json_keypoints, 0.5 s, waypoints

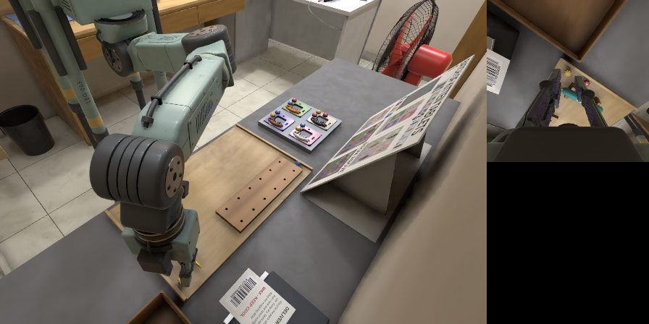R 802 -247 72, 0 0 -100, -79 -62 0, 24. Base. Camera 996 -302 520, -48 50 -72, 70 72 3
{"arm": {"points": [802.2, -247.2, 192.0, 819.4, -233.5, 72.0, 784.7, -260.6, 72.0]}, "base": [0.0, 0.0, 0.000]}

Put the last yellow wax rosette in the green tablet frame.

{"arm": {"points": [802.7, -246.4, 156.3, 819.0, -234.3, 36.3, 786.0, -258.8, 36.4]}}
